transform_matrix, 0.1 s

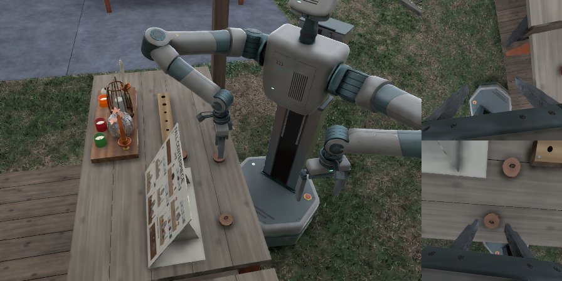R 449 -95 65, 0 0 -100, -70 -71 0, 70. L 464 349 146, 0 2 -100, 74 -67 -1, 128. Base. Camera 1237 485 1065, -56 -45 -70, -63 77 2
right matrix: 0.713 -0.701 0.003 0.449 -0.701 -0.713 0.001 -0.095 0.001 -0.003 -1.000 0.065; gripper: 0.070
left matrix: 0.668 0.744 0.001 0.464 0.744 -0.668 0.024 0.349 0.018 -0.015 -1.000 0.146; gripper: 0.128
base: 0.000 0.000 0.000

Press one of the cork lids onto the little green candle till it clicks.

right matrix: 0.713 -0.701 0.001 0.449 -0.701 -0.713 0.001 -0.095 0.000 -0.001 -1.000 0.034
left matrix: 0.669 0.743 -0.002 0.463 0.743 -0.669 0.024 0.349 0.016 -0.017 -1.000 0.146
